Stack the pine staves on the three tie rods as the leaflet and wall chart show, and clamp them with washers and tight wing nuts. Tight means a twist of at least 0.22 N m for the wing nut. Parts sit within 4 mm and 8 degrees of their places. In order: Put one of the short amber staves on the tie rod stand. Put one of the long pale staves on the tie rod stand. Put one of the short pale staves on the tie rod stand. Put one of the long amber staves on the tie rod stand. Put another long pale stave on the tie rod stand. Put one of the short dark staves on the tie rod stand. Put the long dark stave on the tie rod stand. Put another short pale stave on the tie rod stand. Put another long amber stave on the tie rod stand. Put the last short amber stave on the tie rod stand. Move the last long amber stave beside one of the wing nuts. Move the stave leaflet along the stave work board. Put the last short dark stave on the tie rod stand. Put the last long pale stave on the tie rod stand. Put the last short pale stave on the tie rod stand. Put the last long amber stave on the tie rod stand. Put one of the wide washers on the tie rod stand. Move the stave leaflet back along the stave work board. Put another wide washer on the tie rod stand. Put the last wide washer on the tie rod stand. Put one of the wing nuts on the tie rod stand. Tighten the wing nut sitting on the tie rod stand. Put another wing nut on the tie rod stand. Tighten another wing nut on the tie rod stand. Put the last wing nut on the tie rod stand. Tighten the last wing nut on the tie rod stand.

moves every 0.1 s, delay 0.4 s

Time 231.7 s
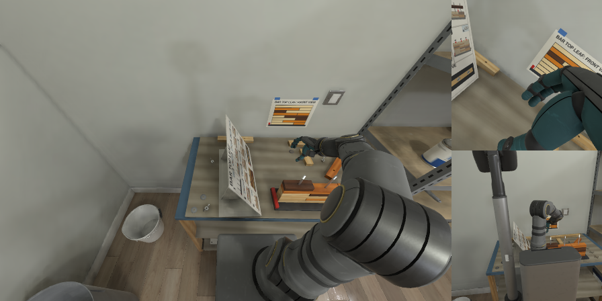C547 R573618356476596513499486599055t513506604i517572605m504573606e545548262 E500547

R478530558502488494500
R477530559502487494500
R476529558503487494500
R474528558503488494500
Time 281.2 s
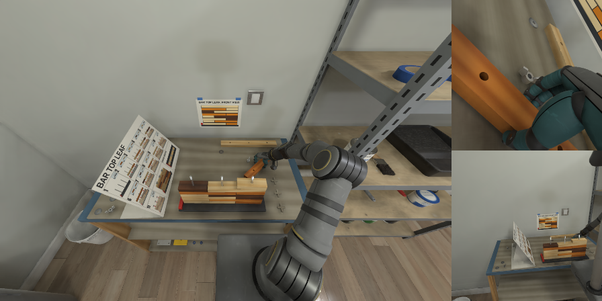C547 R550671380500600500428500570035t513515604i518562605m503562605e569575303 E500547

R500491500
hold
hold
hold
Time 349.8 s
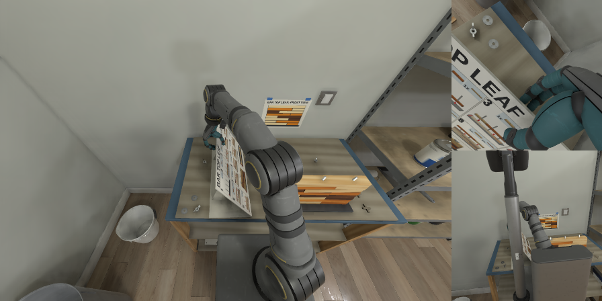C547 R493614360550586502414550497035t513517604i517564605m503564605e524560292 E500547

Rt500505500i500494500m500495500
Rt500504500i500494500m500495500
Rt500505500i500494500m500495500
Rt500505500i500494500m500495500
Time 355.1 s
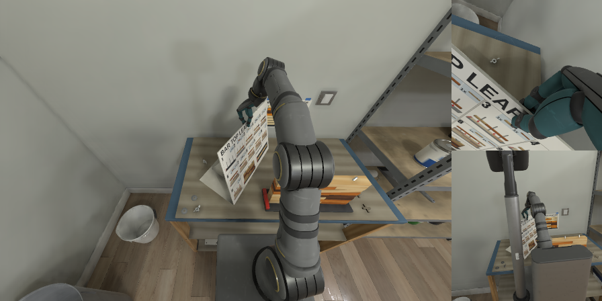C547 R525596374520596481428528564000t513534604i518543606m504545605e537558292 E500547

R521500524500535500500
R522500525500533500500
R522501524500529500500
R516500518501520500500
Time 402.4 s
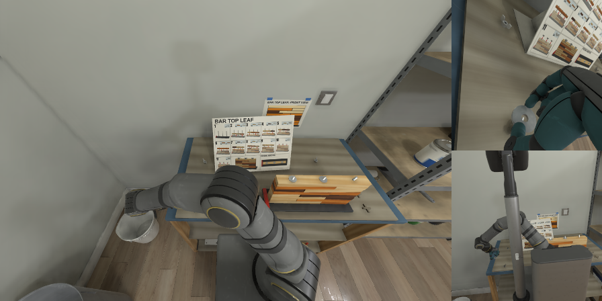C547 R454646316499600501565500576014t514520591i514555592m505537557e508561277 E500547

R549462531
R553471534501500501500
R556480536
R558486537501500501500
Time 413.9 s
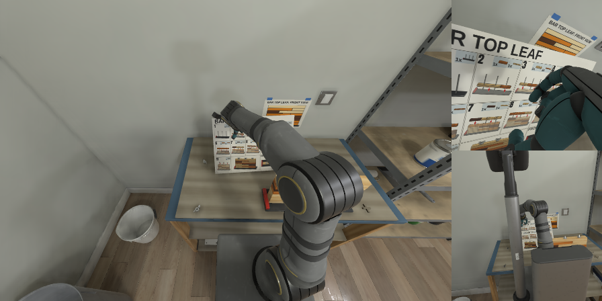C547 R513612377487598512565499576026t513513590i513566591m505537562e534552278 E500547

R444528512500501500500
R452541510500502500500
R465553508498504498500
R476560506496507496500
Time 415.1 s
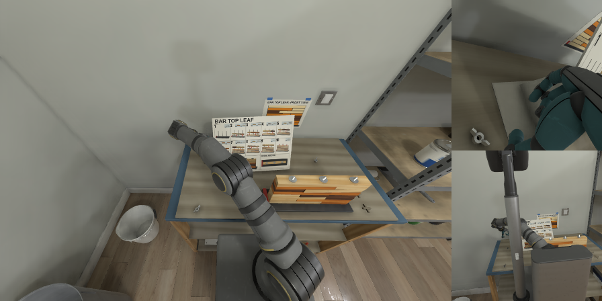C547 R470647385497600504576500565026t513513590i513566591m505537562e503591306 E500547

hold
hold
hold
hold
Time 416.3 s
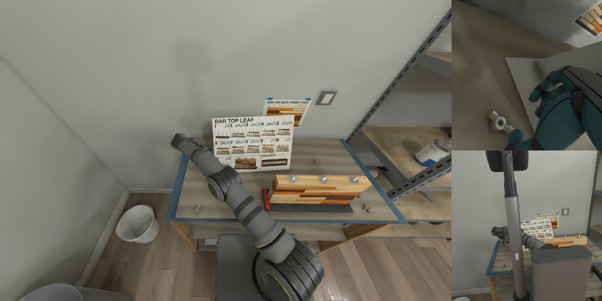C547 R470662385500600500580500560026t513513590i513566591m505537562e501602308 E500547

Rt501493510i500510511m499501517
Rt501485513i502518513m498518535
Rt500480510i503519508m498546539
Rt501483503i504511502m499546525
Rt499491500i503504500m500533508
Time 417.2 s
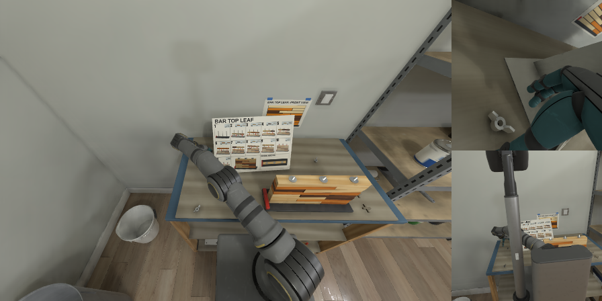C547 R470662385500600500580500560079t514492604i516588604m503578606e501602308 E500547

R502504501t500513501i500492501m500491500
R502507502500499500500t500516501i500488501m500489500
R502509502t500513500i500488500m500489500
R502512501t500512500i500489500m500489500
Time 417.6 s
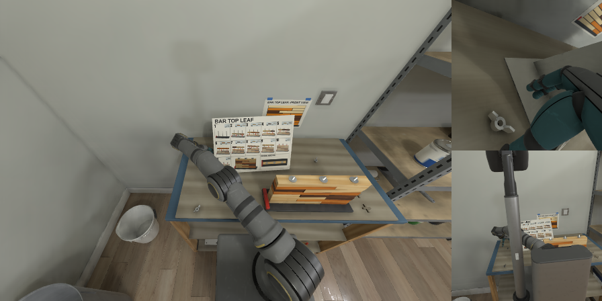C547 R470662385500600500580500560081t513490603i518589604m503589606e501602308 E500547

R502514501500499500500t500507500i500489500m500488500
R501516501t500508500i500488500m500488500
R501516500t500507500i500499500m500500499
R501516500t501517497i500494499m500499499
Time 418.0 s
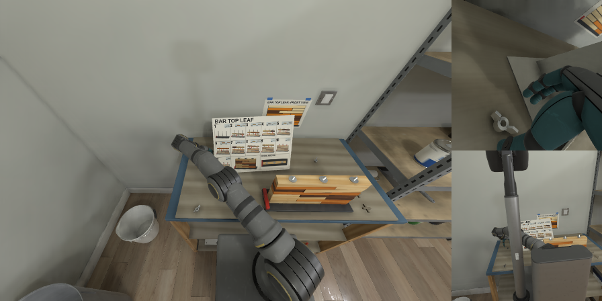C547 R470665386500600500579500561054t513508604i518574605m503575606e501604309 E500547

R501514500t500502500i500497500m500496500
R501510500t500505499i500492499m500494500
R500505500t499494501i500499500m500499500
Rt500499500i500499500m500499500
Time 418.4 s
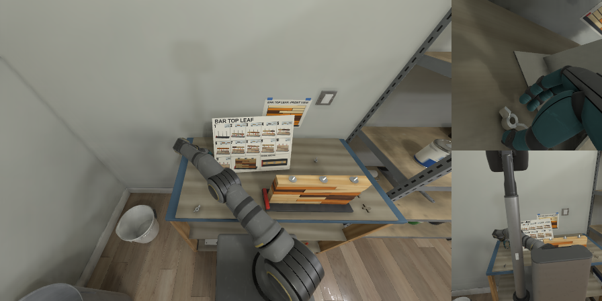C547 R471671386500600500579500561036t513518604i518566605m503568605e501607309 E500547

Rt500495501i500502500
hold
Ri500501500
Rt500505500i500496500m500495500
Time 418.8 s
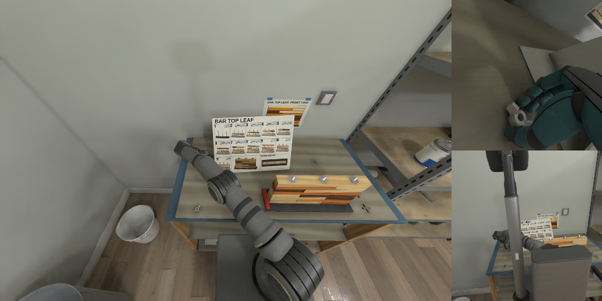C547 R471673386500600500579500561030t513520604i518561605m503563605e501609309 E500547

hold
Rm500495500
Rt500505500i500496500m500495500
Rt500504500i500496500m500495500
Rt500504500m500495500
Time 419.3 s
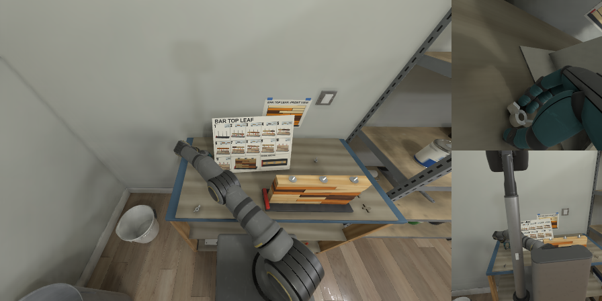C547 R470673386500600500579500561029t513519605i518560605m503560605e501609309 E500547

Rt500504500i500496500m500495500
Rt500505500i500496500m500495500
Rt500505500i500496500m500495500
Rt500501500i500496500m500499500
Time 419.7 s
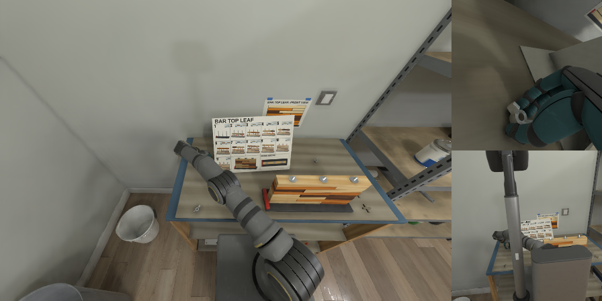C547 R470673386500600500579500561018t513524605i518555605m503554605e501609309 E500547

Rt500503499i500499500m500499499
Rt500507498i500498499m500498499
hold
Rt500508498i500497499m500497499
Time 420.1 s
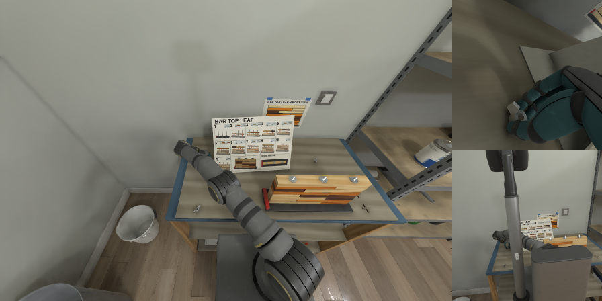C547 R470673386500600500579500561012t513526605i518552605m503550606e501609309 E500547

Rt500507498
hold
hold
hold
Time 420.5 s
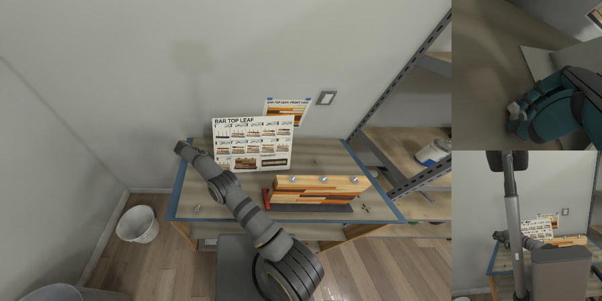C547 R470673386500600500579500561011t513528605i518551605m503550606e501609309 E500547

hold
R501498500
R501495500
R501492500
R501489500
R501486500
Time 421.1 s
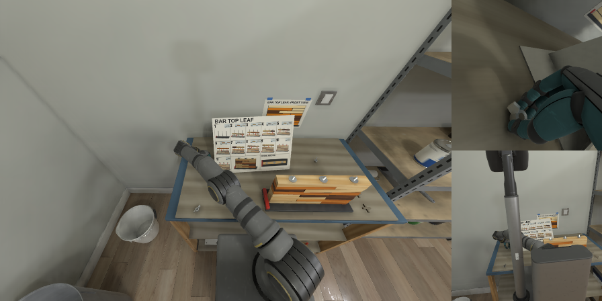C547 R470673386500600500579500561010t513528605i518551605m503550606e501609309 E500547

R501483500
R501480500
R501478500
R501484500
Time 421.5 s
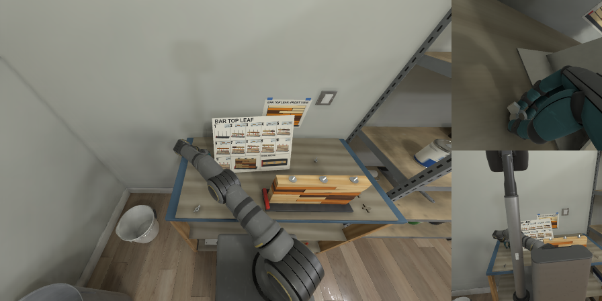C547 R470670386500600500579500561010t513528605i518551605m503550606e501607309 E500547

R501490500
hold
hold
hold
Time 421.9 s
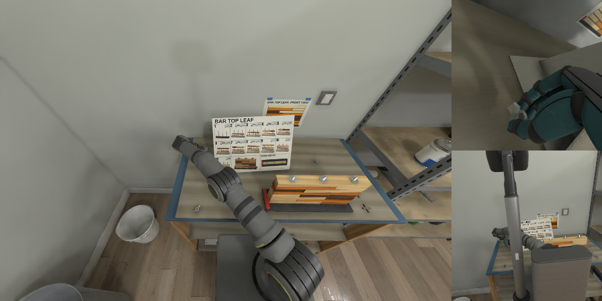C547 R470664386500600500579500562010t513528605i518551605m503550606e501603308 E500547

R501487500500495500500
R501474500501489500500
R501460500501483500500
R502456499501479500500
R501455499501477499500
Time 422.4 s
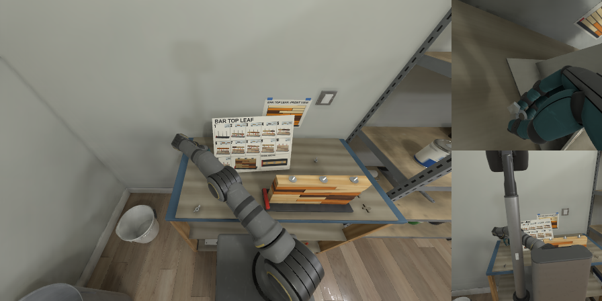C547 R470663386500600500579500561010t513528605i518551605m503550606e501603308 E500547

R501455499501476499500
R501454499501476500500
R503451500501477500500
R506445500501482500500
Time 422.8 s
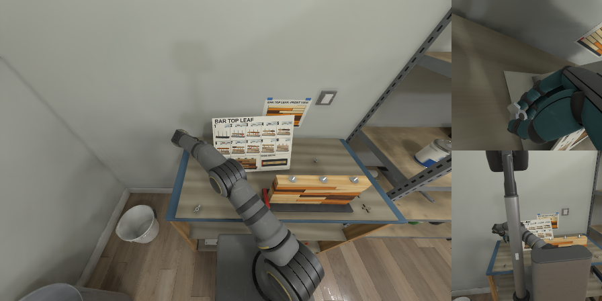C547 R470651386500600501566499575010t513528605i518551605m503550606e505585305 E500547

R511439499500487500500
R520437497
R530440496
R543448494
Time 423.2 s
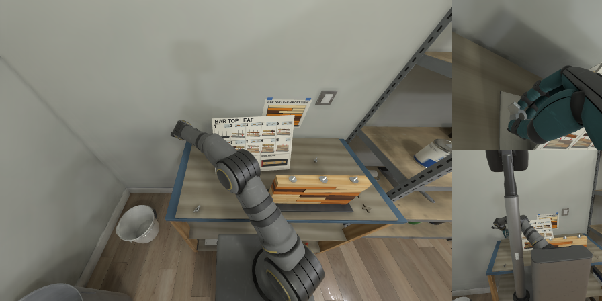C547 R471636386500600503543498590010t513528605i518551605m503550606e512573300 E500547

R552458493500500500500
R561471492
R566482491t499505499i499496499m501496499
R569492491
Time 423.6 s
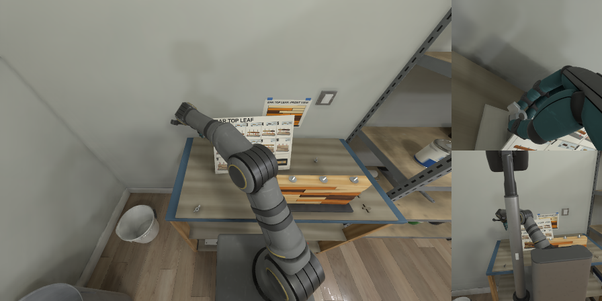C547 R476618385500600503535497594010t513528605i518551605m503550606e517567296 E500547

R570497491
R570500490
R570501490
R570502489
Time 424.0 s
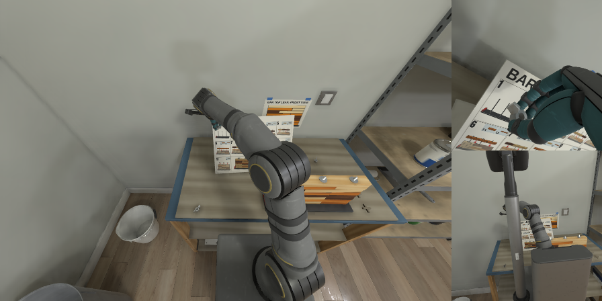C547 R497606383500600503535497594011t513528605i518551605m503550606e530556286 E500547

R569503487t501507498i500498499
R569503485
R568503483
R567502482
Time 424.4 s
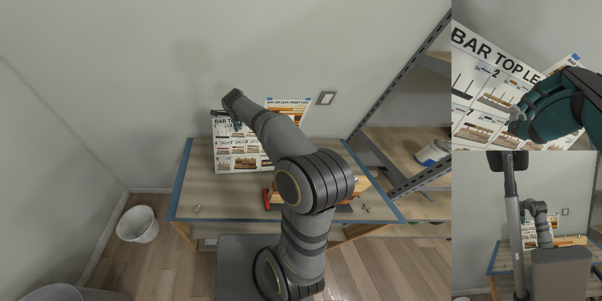C547 R517606380500600503535497594011t512527605i517550605m504550606e536552279 E500547

R567503480
R566503477
R566503475
R564503473
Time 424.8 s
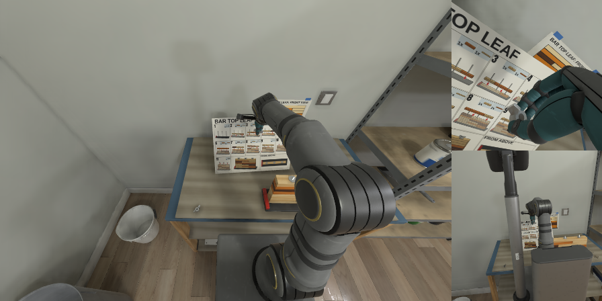C547 R540607375500600503535497594011t513527605i517551605m504550606e540550271 E500547

R563504471
R562504469
R561504467
R560504465
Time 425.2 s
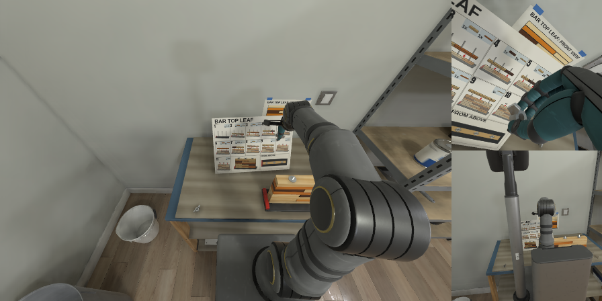C547 R562608368500600503535497594011t513527605i517551605m504550606e543549265 E500547

R559504463
R558504462
R558504461
R558505461
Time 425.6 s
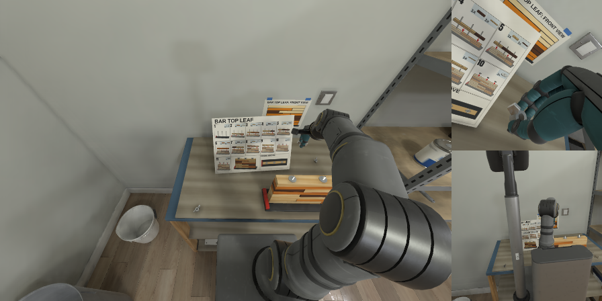C547 R585610357500600503535497594011t513527605i517551605m504550606e545548261 E500547

R558506461
R557507462
R555509463
R547512468
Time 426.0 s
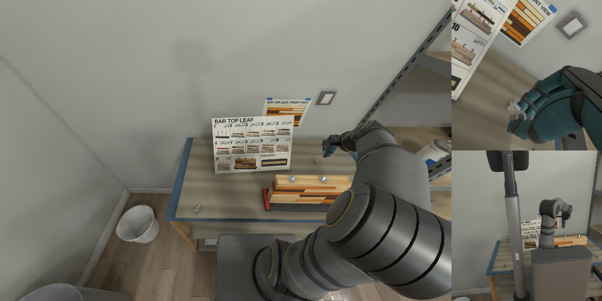C547 R602611346500600503535497594011t513528605i517551605m504550606e546548261 E500547

R537514475
R522511484
R511506493
R503502498m500496498
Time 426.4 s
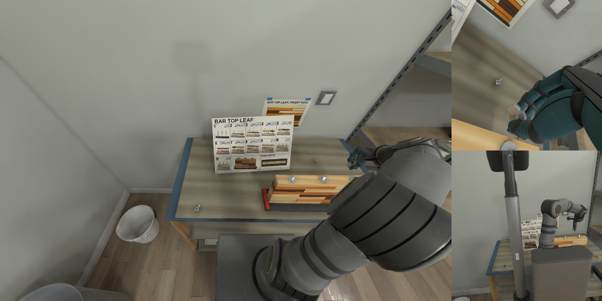C547 R621613333500600503535497594011t513528605i517551605m504550606e550549266 E500547

hold
hold
hold
hold
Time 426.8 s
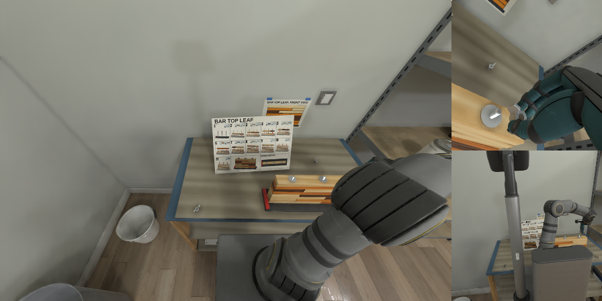C547 R630617326500600503535497594011t513528605i517551605m504550606e554551271 E500547

R499500501
hold
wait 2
R495502505497500499500
R491503508495500498500
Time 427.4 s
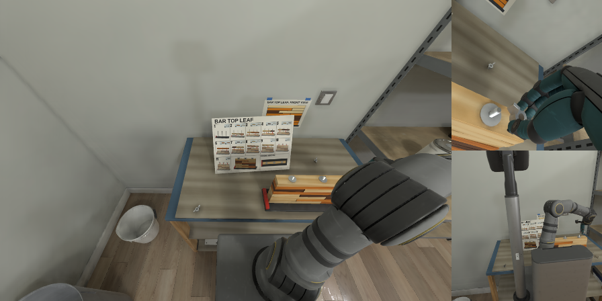C547 R630617326500600503535497594010t513527605i517551605m504549606e554551271 E500547

R489506510494500497500
R490507508495500497500
R494507505
R497505503
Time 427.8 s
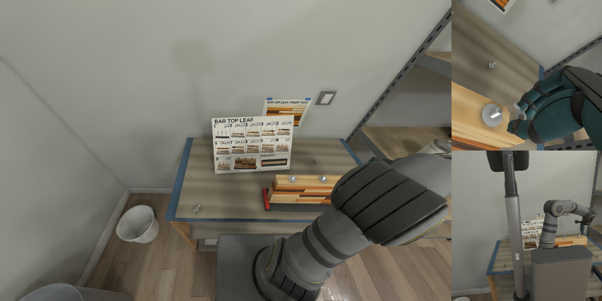C547 R629618327501600500535499594010t513527605i517551605m504549606e553551270 E500547

R499505501
R500505500
R500505500
R500504501
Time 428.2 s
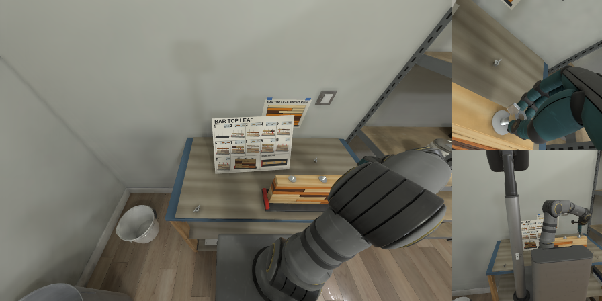C547 R627620328504600496535502594010t513527605i517551605m504549606e552550270 E500547

hold
hold
hold
R500503500
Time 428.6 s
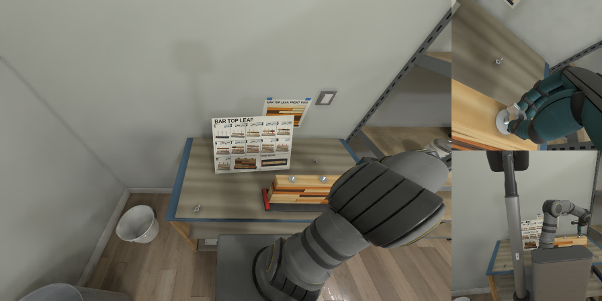C547 R627622328504600496535502594010t513527605i517551605m504549606e553550270 E500547

R500505500
R500507500
R500506501
hold
hold
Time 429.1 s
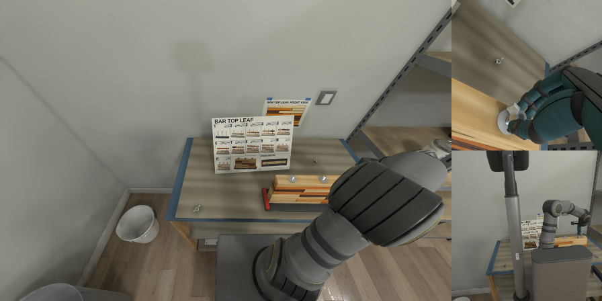C547 R627623328504600496535502594010t513527605i517551605m504549606e553550271 E500547

hold
Rt500505499i500499500m500497499
Rt500502500m500499500
R501499500t500499500i500501500m500501500
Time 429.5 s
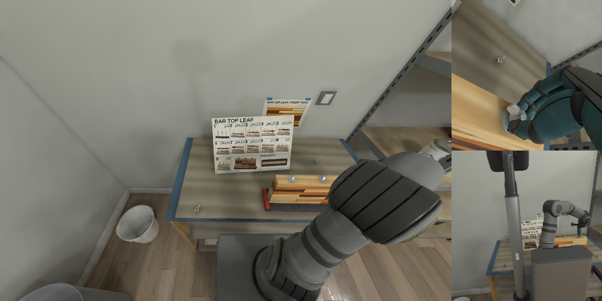C547 R627624329504600496535502594012t513526605i518551605m503550606e553551271 E500547

Rt500499500i500501500m500501500
Rt500498500i500502500m500502500
Rt500498500i500503500m500503500
Rt500494500i500506500m500507500
Rt500490499i500511500m500512499
Rt500488499i500513500m500513499
Ri500508500
Rm500505500
hold
